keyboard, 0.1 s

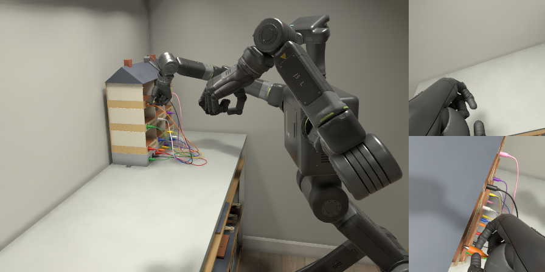R -237 328 1486, -51 84 -20, 20 34 92, 0, tips 18 35 106, 19 56 108, 7 45 62, -10 43 55, -22 43 51. L 41 202 804, 0 96 29, 100 0 -2, 10, tips 17 -29 106, 18 -65 108, 6 -43 74, -10 -40 66, -21 -39 59. Base. Camera 602, 0 30 95, 100 1 0

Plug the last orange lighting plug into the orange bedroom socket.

R> x1 L> d1
